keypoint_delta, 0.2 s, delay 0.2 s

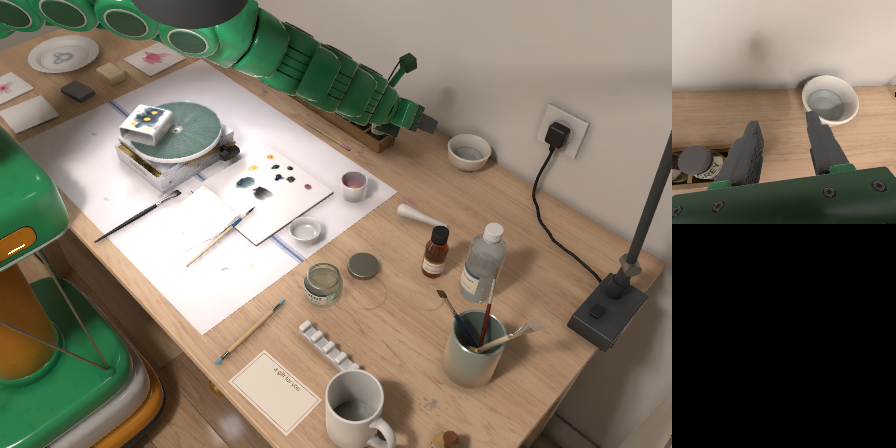R 184 747 963, 61 64 47, 72 -20 -67, 46. Camera 1600, 2 74 68, 100 -2 0

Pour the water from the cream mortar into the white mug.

R528511497503499498501500497
